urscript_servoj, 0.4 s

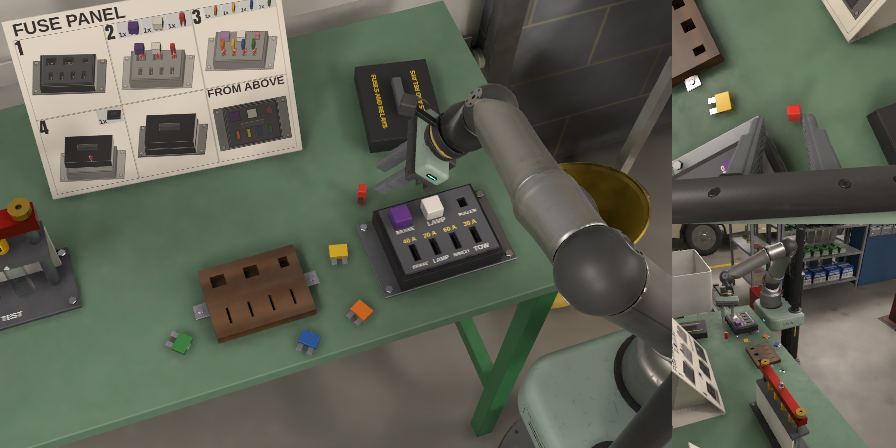R joints 85 -38 95 120 87 63 83, 440 330 913, 23 58 -78, 91 -40 -3, 34. Torso joints 376. Camera -322 696 2161, 48 -18 -86, -32 -95 2
servoj([1.4827, -0.6623, 1.6632, 2.0994, 1.5116, 1.1056, 1.4539])
rq_move(177)
set_torso([0.376])

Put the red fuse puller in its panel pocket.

servoj([1.4591, -0.7740, 1.6631, 2.0294, 1.5143, 1.0278, 1.6827])
